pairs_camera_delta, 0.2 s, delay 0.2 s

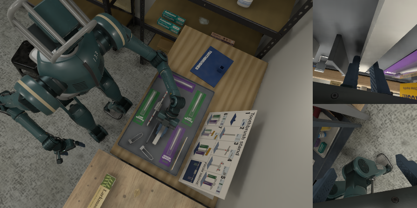R -494 276 1293, 26 35 90, -90 44 9, 110. L 20 159 1149, -41 80 43, 86 50 -12, 19. Base. Camera 2002, 7 -34 -94

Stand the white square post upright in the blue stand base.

L: position x=+16 y=-18 z=-37 rotation rx=+1.8 ry=+4.1 rz=-1.4 grip=-19 | base forward=+0 left=+0 turn_left=+0.0
